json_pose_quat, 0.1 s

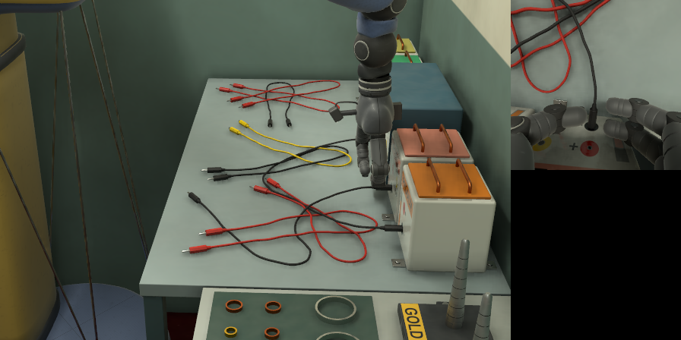R 776 -401 52, 6 -1 -100, -5 100 -1, 21, tips 0 -22 158, 15 21 160, -15 21 160. Base. Camera 604 -1704 682, -4 90 -43, 100 5 0
{"arm": {"position": [0.776, -0.401, 0.052], "rotation": [0.031, -0.025, 0.999, -0.005], "gripper": 0.021, "thumb": [0.000, -0.022, 0.158], "index": [0.015, 0.021, 0.160], "middle": [-0.015, 0.021, 0.160]}, "base": [0.000, 0.000, 0.000]}

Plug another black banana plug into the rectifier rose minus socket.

{"arm": {"position": [0.733, -0.402, 0.083], "rotation": [0.030, -0.043, 0.999, -0.004], "gripper": 0.019, "index": [0.015, 0.021, 0.159]}, "base": [0.000, 0.000, -0.001]}
